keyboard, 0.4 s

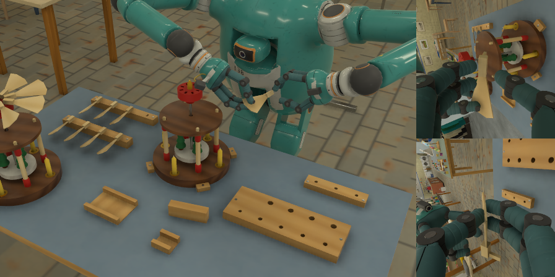R 104 648 1047, 75 50 -43, -43 87 24, 0, tips 0 -8 144, 12 6 146, -12 5 146. L 196 643 1080, -71 47 52, 32 88 -35, 20, tips 0 19 145, 12 -18 146, -12 -18 146. Base. Camera 1709, 0 59 81, 100 0 0

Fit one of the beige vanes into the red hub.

R> r1 L> a3 w2
